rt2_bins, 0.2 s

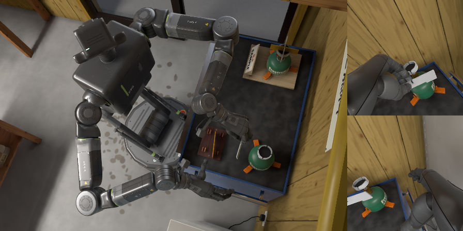R 549 -177 172, 28 71 -64, 93 -36 0, 96, tips 16 -26 115, 21 119 116, 3 119 117, -12 120 113, -28 115 94. L 561 -18 196, 33 -12 -94, -93 -20 -31, 0, tips 15 -40 124, 24 -53 125, 6 -53 125, -10 -42 56, -22 -41 51. Base. Camera 624 -323 1424, -26 21 -94, 86 50 -13

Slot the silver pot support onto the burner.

0 128 128 128 128 128 128 1 128 128 128 128 128 128 128 128 128 128 128 128 128 128 128 162 135 137 129 128 120 255 128 128 128 128 128 128 128 128 128 128 128 128 128 128 128 128 128 128
